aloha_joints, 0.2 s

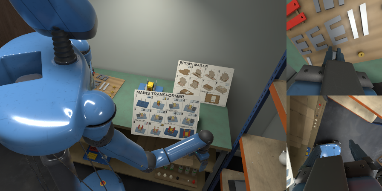R joints 3 27 81 0 -108 -3, 591 -242 907, 0 0 -100, 0 -100 0, 94. L joints 79 17 102 0 -111 -63, 166 681 942, 2 16 -99, 28 -95 -14, 15. Torso joints 708. Base. Camera 34 -693 1936, 31 69 -65, 92 -38 4
[1.387, 0.303, 1.787, -0.004, -1.929, -1.105, 0.16, 0.051, 0.472, 1.418, -0.001, -1.890, -0.051, 1.00, 0.708, 0.000, 0.000, 0.000]

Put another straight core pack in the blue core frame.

[1.260, 0.236, 1.906, 0.005, -1.931, -1.273, 0.00, 0.051, 0.472, 1.417, 0.000, -1.890, -0.052, 1.00, 0.708, 0.000, 0.000, 0.000]
